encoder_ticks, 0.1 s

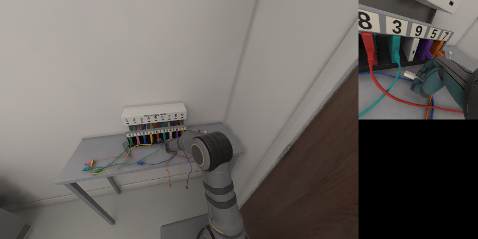R joints -3 29 13 110 -89 26 148, 573 79 878, 32 29 -90, 67 -74 0, 0, tips 15 30 90, 16 43 92, 5 38 53. Torso joints 516. Base. Camera 25 141 1504, 79 -17 -59, -21 -98 0
2018,2375,2198,3303,1031,2348,3731,0,15,30,90,16,43,92,5,38,53,516,0,0,2048

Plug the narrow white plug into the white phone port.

2036,2372,2210,3297,1091,2337,3697,0,15,36,88,17,37,89,5,38,53,516,0,0,2048
